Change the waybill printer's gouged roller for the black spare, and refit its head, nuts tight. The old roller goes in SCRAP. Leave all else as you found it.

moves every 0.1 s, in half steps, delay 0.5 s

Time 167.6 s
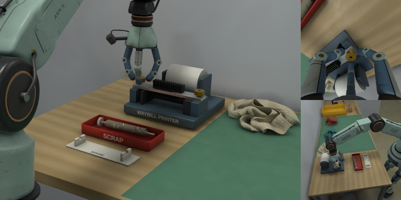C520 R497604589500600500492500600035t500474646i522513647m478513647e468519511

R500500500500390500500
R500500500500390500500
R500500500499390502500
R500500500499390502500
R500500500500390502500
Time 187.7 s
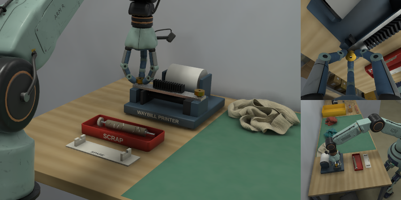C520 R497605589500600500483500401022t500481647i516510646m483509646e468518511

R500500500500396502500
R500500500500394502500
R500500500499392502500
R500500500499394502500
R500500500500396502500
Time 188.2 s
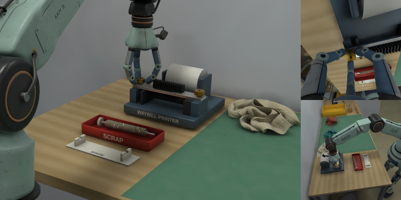C520 R497605589500600500537500407032t500476647i520512646m479511646e468519511

R500500500500396502500
R500500500500394502500
R500500500499394502500
R500500500499394502500
R500502500500394502500m499502501
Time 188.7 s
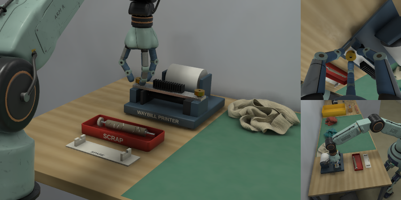C520 R497605589500600500600500490035t500474647i522513646m478512646e468519511

R500500500500394502500
R500500500499394502500
R500500500499392502500
R500500500500394502500
R500500500500396502500
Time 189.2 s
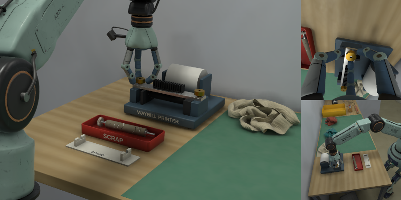C520 R497605589500600500562500579035t500474647i522513646m479512646e468519511

R500500500499394502500
R500500500499394502500
R500500500500396502500
R500500500500396502500
R500500500500394502500
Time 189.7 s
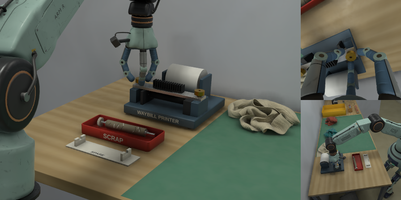C520 R497604589500600500467500594036t500474647i522513646m478513647e468519511

R500500500500392502500
R500500500500400502500
R500500500500438500500
hold
hold
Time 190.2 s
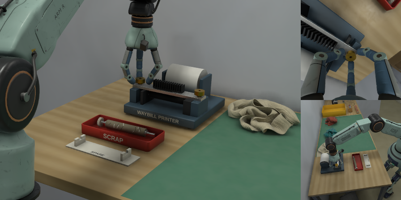C520 R497605589500600500403500524036t500474647i522513646m478513647e468519511

hold
Rt500506500i496498501m505497500
R500500500500502500500
R500500500500504500500t500506500i496497500m505496500
R500500500500504500500t500506500i495496500m505496500
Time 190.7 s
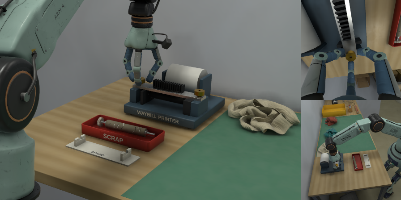C520 R497605589500600500406500466036t500474647i522513646m478513647e468519511

R500500500500504500500t500501499i495497499m505496499
R500500498500512500500t500500499i497498499m501499499
R500500498500550500500t500508497i493496496m508495496
R500500500500588500500t500514495i487493493m515491492
R500500502500606498500t500517492i482492490m520487488
R500500500500610498500i482492490
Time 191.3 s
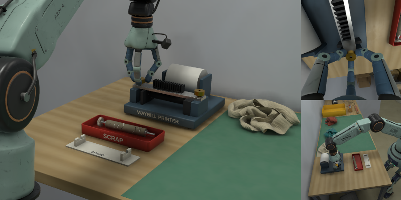C520 R497604589500600500405500469024t500480648i518510647m483510648e468518511

R500500500500610498500t500515493i481493490
R500498500500610498500m517486489
R500498500500610498500m517485489
R500500500500608498500
R500500500501608498500
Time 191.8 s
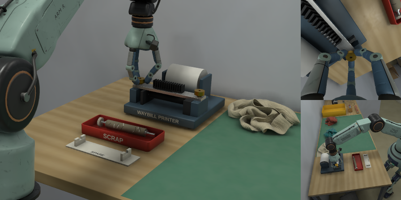C520 R497605589500600500403500525021t500482647i517508646m485511647e468519511

R500498500501610498500
R500498500500610498500i481494490
R502500500500612498500
R502500500500610498500
R502498500500610498500
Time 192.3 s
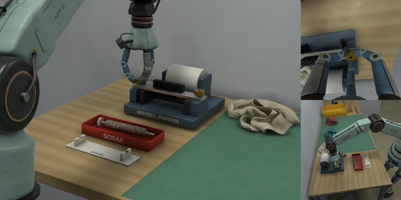C520 R497605589500600500472500596021t500482647i517508646m485511647e468519511

R502500500500610498500i481495491m517484489
R502500500501610498500
R501500498501612498500
R501500498500610498500
R501500498500608498500
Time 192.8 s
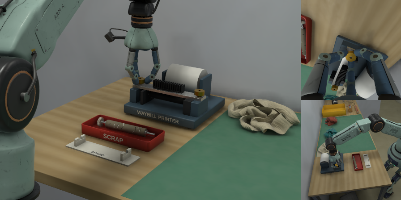C520 R497605589500600500569500573021t500482647i516508646m484510647e468519511

R500500498500612498500i479498490m516483488
R500500498500610498500m514481488
R500500500500604498500i477502490m513479488
R500498498500564498500i476504491m511476488
R500498500500524500500
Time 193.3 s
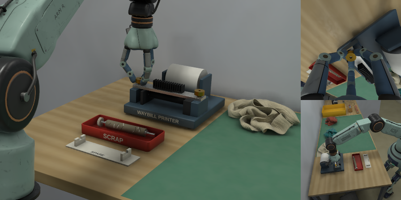C520 R497605589500600500598500478021t500482647i517507646m485511647e468519511

Ri481500492m509474489
hold
R496498499t500512495i487500495m510482492
Rt500504499i495500499m503494498
R496496499t500499500i501501500m499500500
